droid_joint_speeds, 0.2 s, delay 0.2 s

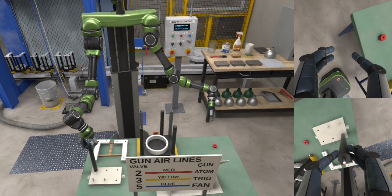R joints 17 33 73 40 -97 105, 660 -325 264, 0 0 -100, -41 -91 0, 16, tips 0 -17 144, 12 16 146, -12 17 146. L joints 65 25 54 54 -83 62, 425 673 106, 32 9 -94, 77 -61 20, 43, tips 0 31 145, 12 -30 146, -12 -30 146. Torso joints 748. Base. Camera 1596 -158 1221, -81 18 -56, 23 97 -2

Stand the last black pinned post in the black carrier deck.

[-0.32, -0.16, 0.50, -0.04, -0.07, 0.45, 0.98, 0.000, -0.016, 0.006, 0.000, 0.010, 0.000, 0.000, 0.010, 0.000, 0.00, 0.00, 0.00, 0.00, 0.00, 0.00, 0.65, 0.000, 0.000, 0.000, 0.000, 0.000, 0.000, 0.000, 0.000, 0.000, 0.000, 0.000, 0.000, 0.00]
